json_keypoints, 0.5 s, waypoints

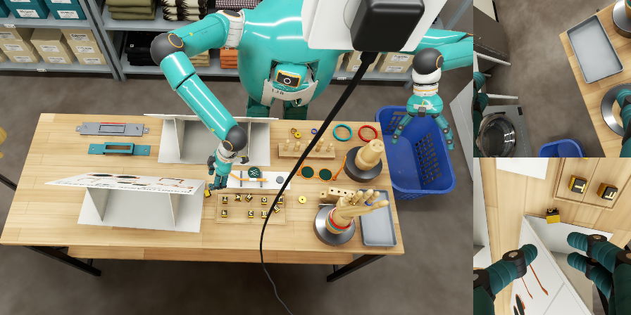R 507 -275 1005, 10 -29 -95, 97 26 2, 30, tips 0 -24 146, 12 23 147, -12 23 147. L 453 346 1171, 63 17 -76, -34 -82 -46, 126, tips 0 75 145, 12 -74 147, -12 -74 147. Base. Camera 960 -209 2066, -45 1 -89, -1 100 1
{"right": {"points": [495.4, -239.7, 1119.5, 483.0, -280.9, 1004.8, 530.9, -268.2, 1005.8], "thumb": [0.0, -23.6, 145.8], "index": [11.5, 23.1, 146.8], "middle": [-11.5, 23.0, 146.6]}, "left": {"points": [377.6, 325.9, 1262.4, 428.0, 285.8, 1137.5, 477.5, 405.8, 1204.4], "thumb": [0.0, 75.1, 145.4], "index": [11.5, -74.1, 146.5], "middle": [-11.5, -74.1, 146.5]}, "base": [0.0, 0.0, 0.000]}

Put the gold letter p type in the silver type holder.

{"right": {"points": [504.8, -210.4, 1039.5, 488.5, -274.6, 936.4, 537.7, -275.3, 940.9], "thumb": [0.0, -23.8, 145.8], "index": [11.5, 23.3, 147.1], "middle": [-11.5, 22.5, 146.9]}, "left": {"points": [378.0, 326.2, 1261.7, 428.4, 286.0, 1136.9, 478.0, 406.1, 1203.7]}, "base": [-0.2, -0.2, 0.000]}
